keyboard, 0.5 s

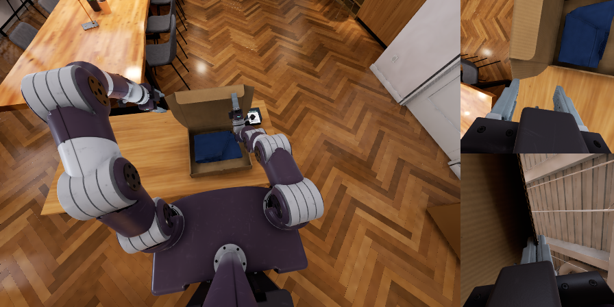R 20 626 659, -19 -69 70, 10 -72 -68, 6. L -310 553 536, 19 84 51, 12 50 -86, 60. Base. Camera 1006, 0 89 45, 100 0 0

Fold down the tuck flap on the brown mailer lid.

R> d2 r3 s10 k9 l2 z34
